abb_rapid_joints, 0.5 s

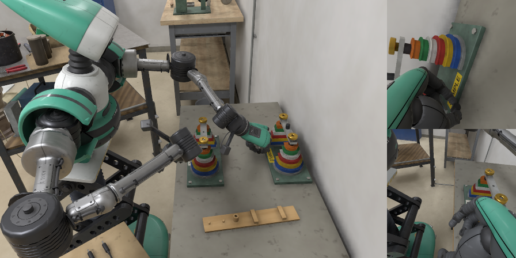R joints 89 82 -78 128 132 -72 -26, 302 -161 952, -48 14 -87, 26 97 1, 25, tips 15 19 124, 15 74 126, 7 44 74, -10 40 66, -21 39 59. L joints 94 12 -95 82 38 -82 49, 614 6 853, 15 48 -87, -95 30 0, 2, tips 15 -35 124, 16 -59 125, 6 -44 66, -10 -41 59, -22 -41 53. Torso joints 197. Base. Camera 423 -850 1531, -3 83 -56, 100 1 -5
T_ROB_R: MoveAbsJ [88.8,82.1,-77.5,128.0,132.1,-71.6,-25.6], vmax, fine, tool0;
T_ROB_R: g_MoveTo 24.9;
T_ROB_R: Set_thumb [14.8,19.2,124.1];
T_ROB_R: Set_index [15.3,74.2,125.6];
T_ROB_R: Set_middle [6.7,43.8,73.9];
T_ROB_R: Set_ring [-9.5,40.1,66.5];
T_ROB_R: Set_little [-20.9,39.2,59.3];
T_ROB_L: MoveAbsJ [93.7,12.1,-95.0,81.7,37.9,-82.2,48.7], vmax, fine, tool0;
T_ROB_L: g_MoveTo 2.1;
T_ROB_L: Set_thumb [15.1,-34.5,124.0];
T_ROB_L: Set_index [16.2,-59.5,125.0];
T_ROB_L: Set_middle [6.2,-43.8,66.4];
T_ROB_L: Set_ring [-10.0,-41.5,58.8];
T_ROB_L: Set_little [-21.7,-40.7,53.4];
Set_torso [197.4];
Set_base [0.0,0.0,0.0];

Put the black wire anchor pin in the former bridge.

T_ROB_R: MoveAbsJ [88.8,82.0,-77.5,128.1,132.0,-71.6,-25.5], vmax, fine, tool0;
T_ROB_R: g_MoveTo 24.7;
T_ROB_R: Set_thumb [14.8,18.7,124.0];
T_ROB_R: Set_index [15.2,74.0,125.6];
T_ROB_R: Set_middle [6.7,43.9,74.0];
T_ROB_R: Set_ring [-9.6,40.2,66.6];
T_ROB_R: Set_little [-20.7,39.1,59.3];
T_ROB_L: MoveAbsJ [95.1,15.4,-92.4,88.2,40.0,-84.7,48.6], vmax, fine, tool0;
T_ROB_L: g_MoveTo 0.0;
T_ROB_L: Set_thumb [15.8,-38.3,122.9];
T_ROB_L: Set_index [16.1,-56.2,124.2];
T_ROB_L: Set_middle [6.2,-43.9,67.1];
T_ROB_L: Set_ring [-10.0,-41.4,60.1];
T_ROB_L: Set_little [-20.8,-40.6,54.7];
